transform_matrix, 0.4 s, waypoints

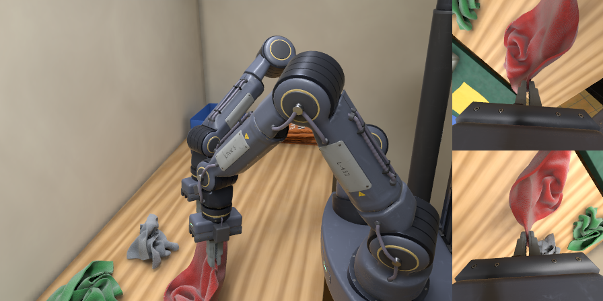R 493 -59 189, 8 7 -99, 78 62 11, 5. L 438 109 189, 9 6 -99, -86 -49 -11, 5. Base. Camera 287 847 809, 13 -90 -41, -99 -12 -5
right matrix: -0.624 0.778 0.076 0.493 0.782 0.620 0.074 -0.059 0.010 0.105 -0.994 0.189; gripper: 0.005
left matrix: 0.494 -0.865 0.088 0.438 -0.869 -0.491 0.059 0.109 -0.008 -0.106 -0.994 0.189; gripper: 0.005
base: 0.000 0.000 0.000

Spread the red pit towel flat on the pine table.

right matrix: -0.455 0.888 0.061 0.492 0.890 0.453 0.049 -0.072 0.016 0.076 -0.997 0.264; gripper: 0.004
left matrix: 0.361 -0.930 0.063 0.452 -0.932 -0.359 0.040 0.109 -0.014 -0.073 -0.997 0.264; gripper: 0.006
